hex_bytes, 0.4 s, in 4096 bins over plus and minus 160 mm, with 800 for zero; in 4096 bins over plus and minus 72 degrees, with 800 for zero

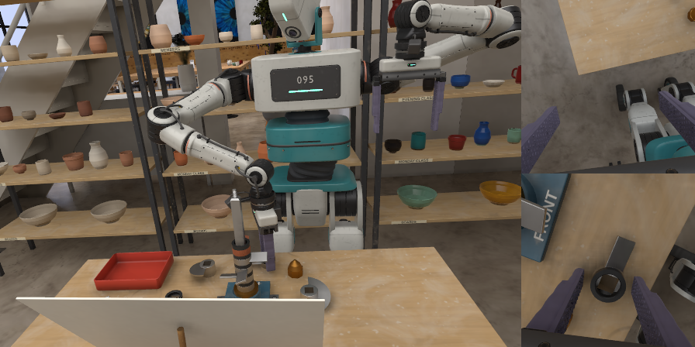R -26 568 825, 0 100 0, -18 0 98, 62. L 348 229 865, 0 100 0, -99 0 14, 128. Base. Camera 587, -3 35 94, 100 8 0

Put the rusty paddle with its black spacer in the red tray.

82D7F77AA8008008007CB800800800800800800000800800800
